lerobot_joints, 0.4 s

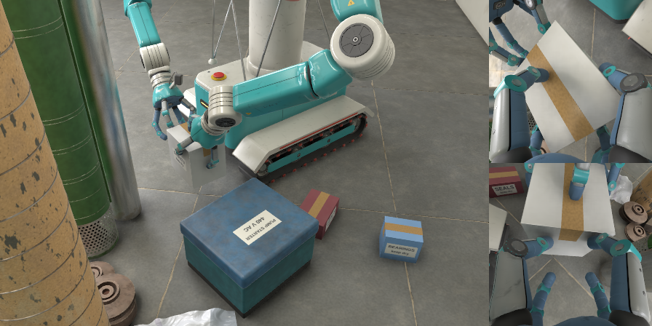R joints 51 22 -73 80 37 -20 111, 388 69 196, 16 74 -65, 78 -50 -37, 64, tips 0 -37 122, 37 0 123, 0 40 123, -40 0 123. L joints 40 53 -56 97 80 -40 27, 389 179 214, -3 -60 -80, -100 4 0, 93, tips 0 55 123, 44 0 123, 0 -52 123, -57 0 123. Torso joints 25. Camera 824 950 840, -47 -63 -61, -80 60 0
{"right_j1.pos": 50.9, "right_j2.pos": 22.3, "right_j3.pos": -72.9, "right_j4.pos": 80.4, "right_j5.pos": 37.3, "right_j6.pos": -20.3, "right_j7.pos": 111.0, "right_grip.pos": 51, "right_thumb_x.pos": 0.0, "right_thumb_y.pos": -37.4, "right_thumb_z.pos": 122.5, "right_index_x.pos": 37.0, "right_index_y.pos": 0.0, "right_index_z.pos": 122.7, "right_middle_x.pos": 0.0, "right_middle_y.pos": 39.6, "right_middle_z.pos": 123.2, "right_ring_x.pos": -39.6, "right_ring_y.pos": 0.0, "right_ring_z.pos": 123.2, "left_j1.pos": 40.0, "left_j2.pos": 53.4, "left_j3.pos": -55.7, "left_j4.pos": 96.9, "left_j5.pos": 79.8, "left_j6.pos": -39.8, "left_j7.pos": 26.7, "left_grip.pos": 74, "left_thumb_x.pos": 0.0, "left_thumb_y.pos": 54.7, "left_thumb_z.pos": 123.4, "left_index_x.pos": 44.3, "left_index_y.pos": 0.0, "left_index_z.pos": 122.9, "left_middle_x.pos": 0.0, "left_middle_y.pos": -51.8, "left_middle_z.pos": 123.4, "left_ring_x.pos": -57.1, "left_ring_y.pos": 0.0, "left_ring_z.pos": 122.9, "t1.pos": 25.3}

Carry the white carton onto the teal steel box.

{"right_j1.pos": 49.8, "right_j2.pos": 16.6, "right_j3.pos": -66.6, "right_j4.pos": 86.9, "right_j5.pos": 30.7, "right_j6.pos": -32.5, "right_j7.pos": 114.4, "right_grip.pos": 57, "right_thumb_x.pos": 0.0, "right_thumb_y.pos": -44.5, "right_thumb_z.pos": 123.5, "right_index_x.pos": 44.0, "right_index_y.pos": 0.0, "right_index_z.pos": 123.7, "right_middle_x.pos": 0.0, "right_middle_y.pos": 40.0, "right_middle_z.pos": 123.2, "right_ring_x.pos": -40.0, "right_ring_y.pos": 0.0, "right_ring_z.pos": 123.2, "left_j1.pos": 36.5, "left_j2.pos": 65.1, "left_j3.pos": -50.5, "left_j4.pos": 106.7, "left_j5.pos": 87.3, "left_j6.pos": -41.2, "left_j7.pos": 24.4, "left_grip.pos": 62, "left_thumb_x.pos": 0.0, "left_thumb_y.pos": 38.4, "left_thumb_z.pos": 122.7, "left_index_x.pos": 22.3, "left_index_y.pos": -1.0, "left_index_z.pos": 118.9, "left_middle_x.pos": -1.0, "left_middle_y.pos": -23.8, "left_middle_z.pos": 119.4, "left_ring_x.pos": -27.0, "left_ring_y.pos": -1.0, "left_ring_z.pos": 120.9, "t1.pos": 25.5}
